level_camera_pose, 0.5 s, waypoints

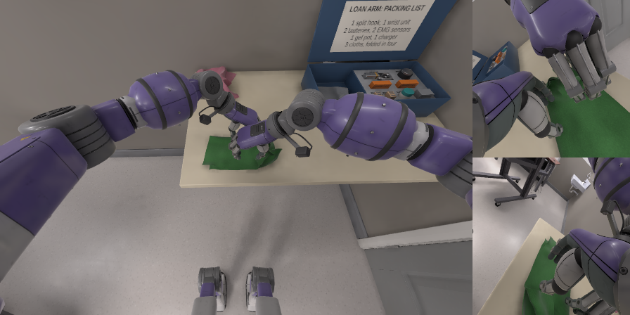R 38 465 275, -1 100 7, -100 -1 5, 45, tips 15 17 124, 21 77 125, 4 77 125, -13 77 121. L 30 494 364, 2 100 -1, -100 2 3, 48, tips 15 -16 124, 21 -78 125, 4 -79 125, -13 -78 122. Base. Head 0 60. Camera 1288, 0 87 50, 100 0 0
R510616319499600507400499505045t500500500i500500500m500500500r500500500 L507623341502600499400502503048t500500500i500500500m500500500r500500500 B500500500 E500500

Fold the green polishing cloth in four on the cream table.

R509628319498600507400498503045 L508628341502600500400502503048
